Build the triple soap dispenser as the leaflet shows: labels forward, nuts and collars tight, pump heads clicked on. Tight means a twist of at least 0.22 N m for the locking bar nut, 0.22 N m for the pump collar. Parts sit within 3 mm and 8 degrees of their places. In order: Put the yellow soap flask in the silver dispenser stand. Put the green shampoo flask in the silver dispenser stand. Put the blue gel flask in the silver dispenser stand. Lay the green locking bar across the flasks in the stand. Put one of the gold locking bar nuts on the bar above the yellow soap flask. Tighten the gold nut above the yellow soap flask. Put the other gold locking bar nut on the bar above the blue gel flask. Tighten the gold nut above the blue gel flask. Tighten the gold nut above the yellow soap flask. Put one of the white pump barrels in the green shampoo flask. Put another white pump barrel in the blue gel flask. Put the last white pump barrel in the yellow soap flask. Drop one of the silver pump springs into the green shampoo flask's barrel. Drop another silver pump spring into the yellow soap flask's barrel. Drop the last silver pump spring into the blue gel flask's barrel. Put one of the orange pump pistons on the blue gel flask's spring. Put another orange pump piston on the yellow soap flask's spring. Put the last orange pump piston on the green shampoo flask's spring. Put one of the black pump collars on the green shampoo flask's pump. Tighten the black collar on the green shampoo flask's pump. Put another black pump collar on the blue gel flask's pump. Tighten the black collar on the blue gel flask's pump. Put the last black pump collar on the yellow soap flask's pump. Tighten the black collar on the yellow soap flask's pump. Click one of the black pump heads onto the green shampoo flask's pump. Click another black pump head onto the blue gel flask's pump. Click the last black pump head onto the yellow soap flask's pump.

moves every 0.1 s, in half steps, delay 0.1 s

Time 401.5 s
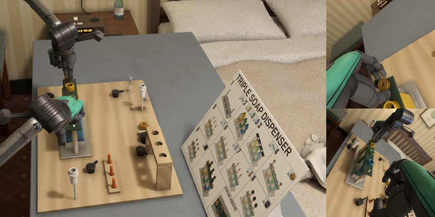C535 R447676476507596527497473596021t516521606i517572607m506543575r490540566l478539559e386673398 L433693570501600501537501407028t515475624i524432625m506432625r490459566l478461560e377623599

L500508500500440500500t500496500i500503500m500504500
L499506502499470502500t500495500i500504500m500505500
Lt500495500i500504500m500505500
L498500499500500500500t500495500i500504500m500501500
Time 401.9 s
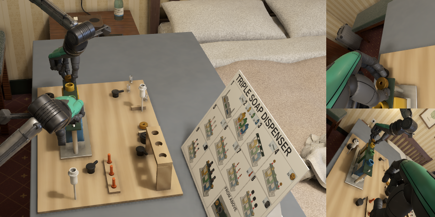C535 R447676477507596528497473596021t516521606i517572607m506543575r490540566l478539559e386673398 L433694571500600501568501427021t515472625i524435625m506435625r490459566l478461560e381624593

L498500499t500501500i500504500
Li500504500
Lt500497499i499500500m500502499
Lt500490498i499501500m500504499r500500498l501499499
Lt501485496i499505498m500506498r500500497l501500497
Lt501484495i499507497m500507497l501500497
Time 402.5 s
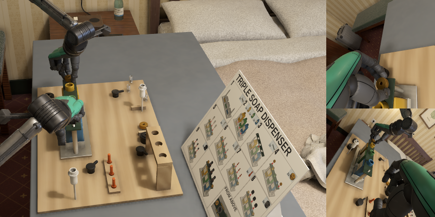C535 R447676476507596528497473596021t516521606i517572607m506543575r490540566l478539559e386673398 L433694570500600501568501426019t515471625i523438626m506436625r490459566l479461559e381624593

L500498500500506500500r500500497l501500497
L500498500500528500500m499508497r500500497e491488500
L498498499500554500500t500486496r500500497l501500498
L498498499500580500500r500500497l500500498
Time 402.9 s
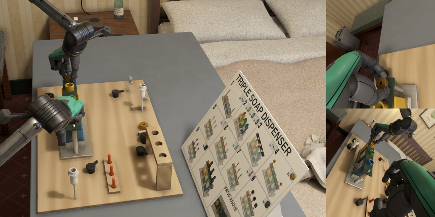C535 R447676476507596528497473596021t516521606i517572607m506543575r490540566l478539559e386673398 L433694570500600501561501421017t516469624i523439625m506436625r490460562l479461556e381624593

L498498499498598499500e462474534
L498498499499606497500m500507498r500499497l500499498
L498498499501606498500
L498498499500606500500e448508575
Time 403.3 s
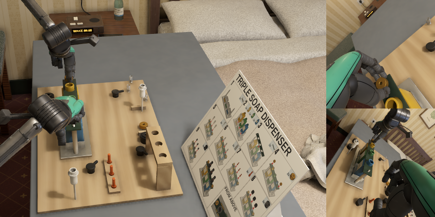C535 R447676476507596528497473596021t516521606i517572607m506543575r490540566l478539559e386673398 L433694570501600500499500400016t516470624i523439625m506437625r490460559l479460553e373619600

L498498499498606499500t498485496r500499498l500499499
L497498501499606497500
L497498501499606497500e433554591
L497498501499606497500m500506497r500499499l500499499
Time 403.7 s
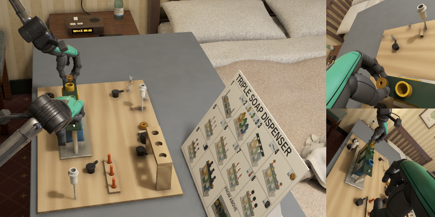C535 R447676476507596528497472596021t516521606i517572607m506543575r490540566l478539559e386673398 L433694569500600500429500429017t516470625i523439625m506437625r490458557l478459552e362622616

L498498504498604499500
L498498504498602499500
L498498504498600499500
L500498504496598498500
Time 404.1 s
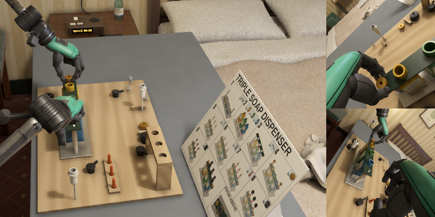C535 R447676476507596528497473596021t516521606i517572607m506543575r490540566l478539559e386673398 L432694569499600500400499498016t516469625i523439625m506437625r490458556l478458551e348635631

L502498505496594498500t497486495m500507497
L502498505496580498500
L502498505496564498500
L503496504498540499500
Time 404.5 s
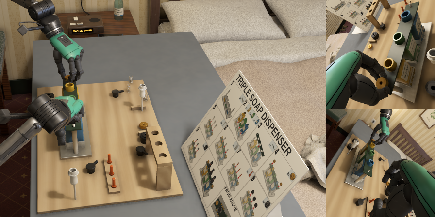C535 R446676476508596528497473596021t516521606i517572607m506543575r490540566l478539559e386673398 L432694569499600499420500560017t516469624i523438625m506436625r490458556l478458551e345644635

L503496504498516499500
hold
Lt497486496i500506499
L500500500500500500500
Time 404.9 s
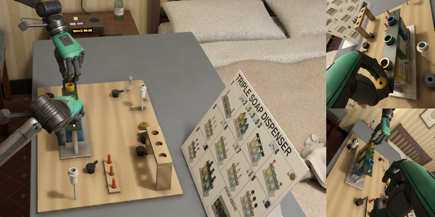C535 R447676476507596528497473596021t516521606i517572607m506543575r490540566l478539559e386673398 L432694569500600499433501574017t516469624i523438625m506436625r490458556l478458551e346646636

hold
hold
hold
L500500500
hold
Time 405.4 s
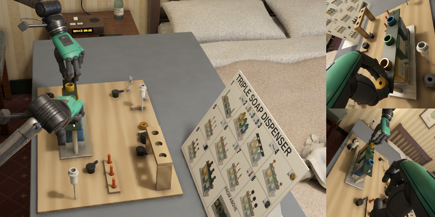C535 R447676476507596528497473596021t516521606i517572607m506543575r490540566l478539559e386673398 L432694569500600499433501574016t514469624i524439625m506436625r490458556l478458551e346646636

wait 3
Lt499492498i499503499m500504498
Lt500499500i500501500m500501500
Lt500501500i500499500m500499500
Lt500501500i500498500m500498500
Lt500502500i500498500m500498500
Lt500502500i500497500m500497500
Lt500504500i500497500
Lt500503500i500496500r500501502l500501502
Lt500501500i500497500r500501504l500501503
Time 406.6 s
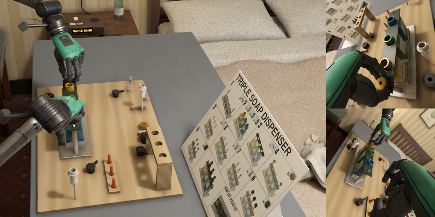C535 R447676476507596528497473596021t516521606i517572607m506543575r490540566l478539559e386673398 L432694569500600499433501574025t515474625i524435625m506432625r490458556l478458551e346646636

Lr500503505l501502506
L502496501500490500500r500501506
L504490502500466500500i500499500l501501504
L504488502500442500500r500500503l500500502
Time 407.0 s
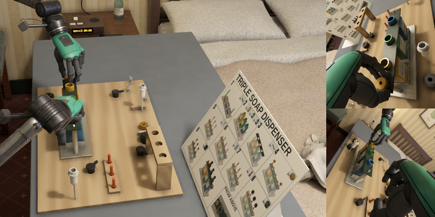C535 R447676476507596528497473596021t516521606i517572607m506543575r490540566l478539559e386673398 L432694569500600499431501572027t515475625i524433625m506432625r490460562l479460556e346646636

L502490501499424502500r500500502l500500502
L500492500499412502500e504466488
L501496498502404501500e520452479
L501498498502400501500r500500501
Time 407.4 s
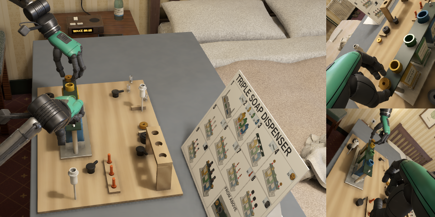C535 R447676476507596528497473596021t516521606i517572607m506543575r490540566l478539559e386673398 L432692570499600498404500528028t515475625i524432625m506432625r490460565l479461559e345641635

L501498498502398501500e556444452
L503498499502394501500
L503500499502394501500
L501500498502394501500e576460422
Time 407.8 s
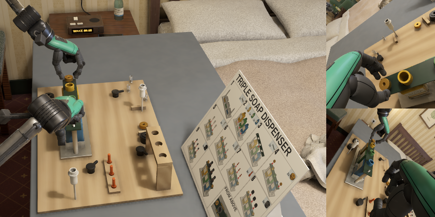C535 R447676476507596527497473596021t516521606i517572607m506543575r490540566l478539559e386673398 L433692570501600498410500456028t515475625i524432625m506432625r490460566l479460559e355630626

L500500500503394504500
L499500502503392504500e569484423
L499502502503394504500
L497502501501394503500e552492425
